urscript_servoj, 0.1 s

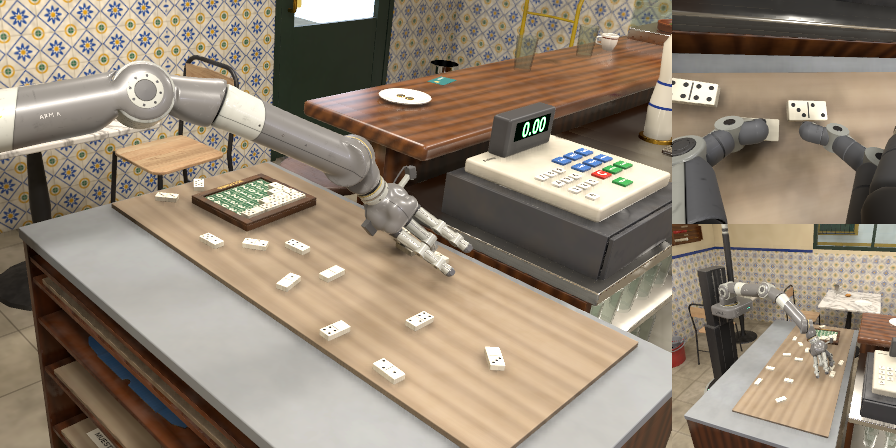R joints 1 76 -27 42 38 32 42, 980 -157 35, 65 -9 -76, 6 -98 17, 31, tips 0 -28 157, 30 124 157, 0 26 160, -30 124 157. Torso joints 827. Base. Camera 80 -1200 738, 49 75 -44, 85 -52 7
servoj([0.0102, 1.3248, -0.4702, 0.7407, 0.6651, 0.5511, 0.7300])
rq_move(203)
set_thumb([0.000, -0.028, 0.157])
set_index([0.030, 0.124, 0.157])
set_middle([0.000, 0.026, 0.160])
set_ring([-0.030, 0.124, 0.157])
set_torso([0.827])
set_base([0.000, 0.000, 0.0000])

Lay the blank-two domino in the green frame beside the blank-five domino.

servoj([0.0055, 1.3204, -0.4713, 0.7555, 0.6615, 0.5558, 0.7284])
set_thumb([0.000, -0.028, 0.158])
set_base([0.000, 0.000, -0.0002])
